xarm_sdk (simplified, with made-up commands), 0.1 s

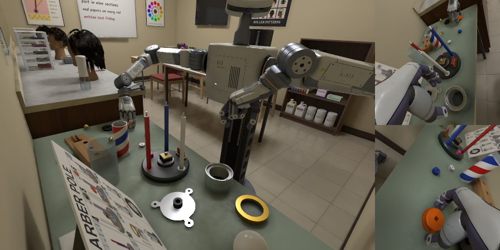R 421 -380 17, 6 -3 -100, 37 93 0, 61, tips 15 9 124, 23 85 126, 6 85 125, -10 40 66, -21 39 60. L 422 222 224, 0 0 -100, -44 90 0, 49, tips 16 -15 124, 24 -79 125, 6 -79 126, -10 -40 66, -22 -39 59. Base. Camera 932 446 470, -69 -58 -44, -66 75 5
right.set_servo_cartesian([420.9, -379.7, 17.0, -179.7, 4.1, 158.0])
right.set_gripper_position(540)
right.move_thumb(15.2, 9.0, 124.4)
right.move_index(23.5, 85.0, 125.8)
right.move_middle(6.4, 85.2, 125.1)
right.move_ring(-10.1, 40.4, 66.5)
right.move_little(-21.4, 39.1, 59.7)
left.set_servo_cartesian([422.3, 222.0, 224.4, -180.0, -0.2, -154.1])
left.set_gripper_position(432)
left.move_thumb(15.5, -15.0, 124.3)
left.move_index(23.8, -78.7, 125.4)
left.move_middle(6.3, -78.8, 125.6)
left.move_ring(-10.0, -40.1, 66.1)
left.move_little(-21.7, -39.4, 59.4)
base.move(0.0, 0.0, 0.0)

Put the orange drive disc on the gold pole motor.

right.set_servo_cartesian([420.8, -379.4, 17.4, -179.7, 4.1, 158.0])
right.set_gripper_position(491)
right.move_thumb(15.2, 14.0, 124.4)
right.move_index(23.5, 82.0, 125.8)
right.move_middle(6.4, 80.2, 125.1)
right.move_ring(-10.1, 40.4, 66.9)
right.move_little(-20.7, 39.1, 59.3)
left.set_servo_cartesian([422.2, 222.0, 224.4, -180.0, -0.2, -154.1])
left.move_thumb(15.6, -15.0, 124.3)
left.move_index(23.7, -79.1, 125.4)
left.move_middle(6.2, -79.2, 125.6)
left.move_ring(-10.3, -40.1, 65.5)
left.move_little(-21.6, -38.7, 58.7)
